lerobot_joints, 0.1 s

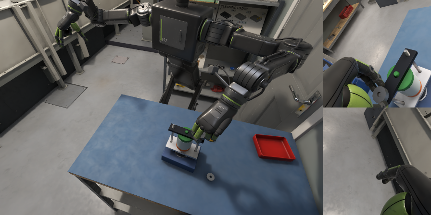R joints 63 68 -29 118 62 -108 53, 437 -376 271, -1 0 -100, 92 -39 -1, 96, tips 15 -12 123, 24 105 124, 6 106 125, -10 40 66, -21 39 60. L joints 113 74 -106 96 95 -58 4, 513 382 202, -1 0 -100, -95 32 0, 22, tips 15 -28 124, 25 -65 126, 6 -66 125, -10 -41 58, -22 -40 53. Torso joints 457. Base. Camera 829 422 639, -57 -37 -74, -57 82 2
{"right_j1.pos": 63.0, "right_j2.pos": 67.8, "right_j3.pos": -28.9, "right_j4.pos": 118.1, "right_j5.pos": 62.3, "right_j6.pos": -108.3, "right_j7.pos": 53.3, "right_grip.pos": 100, "right_thumb_x.pos": 15.1, "right_thumb_y.pos": -12.3, "right_thumb_z.pos": 123.0, "right_index_x.pos": 23.9, "right_index_y.pos": 105.4, "right_index_z.pos": 124.4, "right_middle_x.pos": 6.1, "right_middle_y.pos": 106.3, "right_middle_z.pos": 125.3, "right_ring_x.pos": -9.9, "right_ring_y.pos": 39.7, "right_ring_z.pos": 66.2, "right_little_x.pos": -21.4, "right_little_y.pos": 39.2, "right_little_z.pos": 59.6, "left_j1.pos": 112.7, "left_j2.pos": 74.0, "left_j3.pos": -106.1, "left_j4.pos": 96.2, "left_j5.pos": 94.6, "left_j6.pos": -58.3, "left_j7.pos": 3.7, "left_grip.pos": 23, "left_thumb_x.pos": 15.3, "left_thumb_y.pos": -28.1, "left_thumb_z.pos": 124.1, "left_index_x.pos": 24.5, "left_index_y.pos": -65.1, "left_index_z.pos": 125.6, "left_middle_x.pos": 6.2, "left_middle_y.pos": -65.7, "left_middle_z.pos": 125.3, "left_ring_x.pos": -9.9, "left_ring_y.pos": -40.6, "left_ring_z.pos": 58.0, "left_little_x.pos": -21.6, "left_little_y.pos": -40.5, "left_little_z.pos": 53.0, "t1.pos": 456.8, "forward.pos": 0.0, "left.pos": 0.0, "turn_left.pos": 0.0}

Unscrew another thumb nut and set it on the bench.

{"right_j1.pos": 62.9, "right_j2.pos": 67.9, "right_j3.pos": -28.9, "right_j4.pos": 118.2, "right_j5.pos": 62.3, "right_j6.pos": -108.2, "right_j7.pos": 53.4, "right_grip.pos": 100, "right_thumb_x.pos": 14.9, "right_thumb_y.pos": -12.0, "right_thumb_z.pos": 123.1, "right_index_x.pos": 23.1, "right_index_y.pos": 105.6, "right_index_z.pos": 124.3, "right_middle_x.pos": 6.1, "right_middle_y.pos": 106.3, "right_middle_z.pos": 125.3, "right_ring_x.pos": -9.9, "right_ring_y.pos": 39.8, "right_ring_z.pos": 66.1, "right_little_x.pos": -21.2, "right_little_y.pos": 38.5, "right_little_z.pos": 60.1, "left_j1.pos": 115.1, "left_j2.pos": 73.0, "left_j3.pos": -108.6, "left_j4.pos": 103.0, "left_j5.pos": 77.4, "left_j6.pos": -63.0, "left_j7.pos": 36.2, "left_grip.pos": 8, "left_thumb_x.pos": 16.6, "left_thumb_y.pos": -35.0, "left_thumb_z.pos": 122.5, "left_index_x.pos": 23.3, "left_index_y.pos": -60.2, "left_index_z.pos": 124.4, "left_middle_x.pos": 5.8, "left_middle_y.pos": -62.0, "left_middle_z.pos": 123.9, "left_ring_x.pos": -9.9, "left_ring_y.pos": -41.5, "left_ring_z.pos": 56.8, "left_little_x.pos": -21.5, "left_little_y.pos": -41.3, "left_little_z.pos": 51.3, "t1.pos": 457.5, "forward.pos": 0.0, "left.pos": 0.0, "turn_left.pos": 0.0}
